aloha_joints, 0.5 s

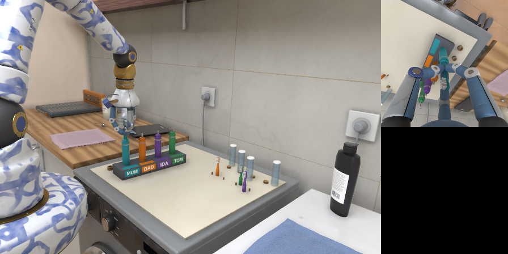R joints -46 24 -26 108 18 50 -73, 455 200 166, 1 7 -100, 12 99 8, 4, tips 0 -9 144, 9 5 145, -10 6 145. Torso joints 586. Base. Camera -27 -634 441, 66 70 -26, 73 -68 3
[-0.807, 0.416, -0.458, 1.881, 0.322, 0.869, -1.270, 0.03, 0.000, -0.009, 0.144, 0.009, 0.005, 0.145, -0.010, 0.006, 0.145, 0.586, 0.000, 0.000, 0.000]

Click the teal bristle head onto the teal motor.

[-0.804, 0.421, -0.454, 1.885, 0.326, 0.861, -1.274, 0.00, 0.000, -0.006, 0.142, 0.004, 0.002, 0.142, -0.005, 0.003, 0.142, 0.586, 0.000, 0.000, 0.000]
